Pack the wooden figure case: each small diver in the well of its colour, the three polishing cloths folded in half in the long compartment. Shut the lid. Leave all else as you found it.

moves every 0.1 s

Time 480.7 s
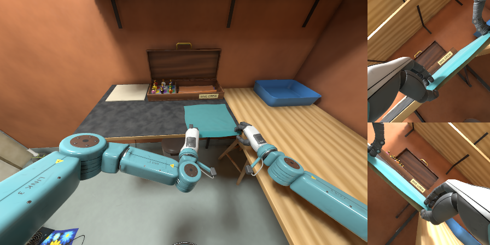C543 R564608345486571569486429569016t516534622i521563624m504566624e621587239 L511607342506571570494571429021t516472625i521437626m504435626e437570294 E497543

R500498502t499498502i500498501m500497501 L500498502t500495500i500506500m500506500
R500498502t499499502m500497501 L500498502t499495500i500506500m500506500
R499498502t500503500i500496500m500495500 L500499502t499495500i500506500m500506500
R499498502t500504500i500495500m500495500 L500499502t500495500i500507500m500506500
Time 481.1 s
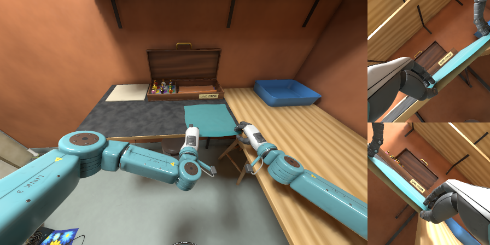C543 R564607346486571569486429569015t515533624i521562625m504563625e621587240 L511606343506571570494571429011t515468625i521443626m504440626e437569295 E497543

R499498502t500504500i500495500m500495500 L500499502t500494499i500507499m500507499
Ri500495500m500495500 Lt500493499i500508498m500503498
Rt500504500i500494500m500495500 L500501501t500494498i500505498m500505497
Rt500505500i500494500m500495500 Lt500488496i499508497m500506497
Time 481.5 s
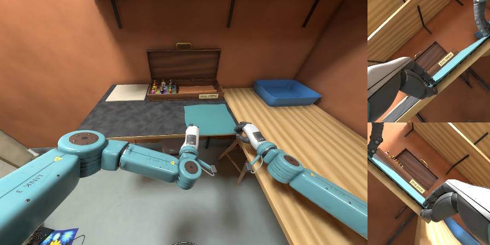C543 R563606347486571569486429569008t515535625i521558626m504557625e621586241 L511606343506571571494571430006t516466625i522447626m504442626e437568295 E497543

Rt500506500i500493500m500495500 Lt501483494i498512495m501508497
Rt500507500i500492499m500494500 Lt501483494i498512495m501508497
Rt500508499i500496498m500493499
Rt500508499m500493499
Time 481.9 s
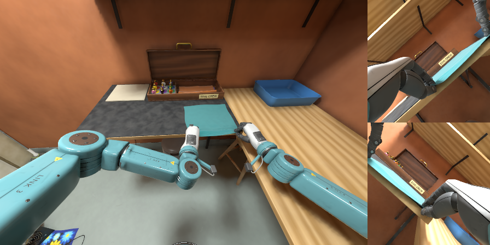C543 R563606347486570570486429569000t515539626i521553626m504554627e621586241 L511606343506571571494571430000t516462624i520449625m504446625e437568295 E497543

Rt500506498i500494498m500496498 Lt501486495
Rt501512496i499490497m501494497
Rt502518493i498486495m501491495
Rt502520492i498485494m501490495
hold
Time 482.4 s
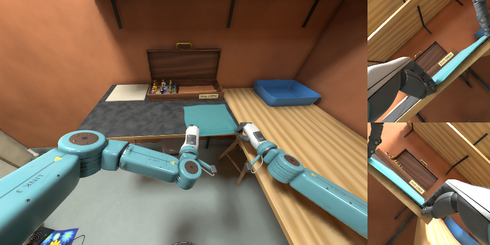C543 R563606347486570570486429569000t515539625i520552626m504554627e621586241 L511606343506571571494571430000t515462624i520449625m504447625e437568295 E497543

R501502500 L500500500
R500500500 L500499500
R500497500 L500495500
R500493499 L500491500
